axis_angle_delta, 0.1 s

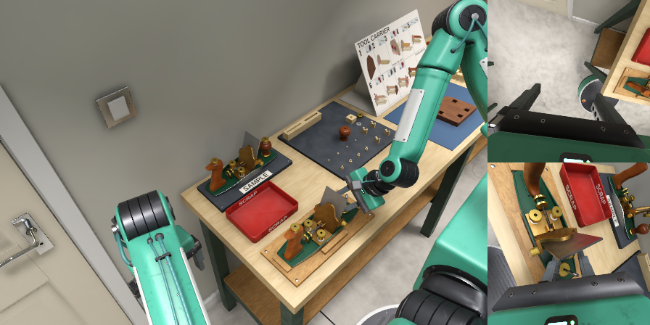R 425 15 80, 56 25 -79, 83 -24 51, 34. L 464 526 260, 0 0 -100, 0 -100 0, 110. Base. Camera 90 627 894, 56 -46 -69, -69 -72 -9

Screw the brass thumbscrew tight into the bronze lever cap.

right position: 0.0 0.4 0.2; rotation: -0.05 -0.93 -0.37 16.4
left position: -0.1 0.2 -0.1; rotation: -0.44 -0.90 0.03 0.1
base: 0.0 0.0 0.0
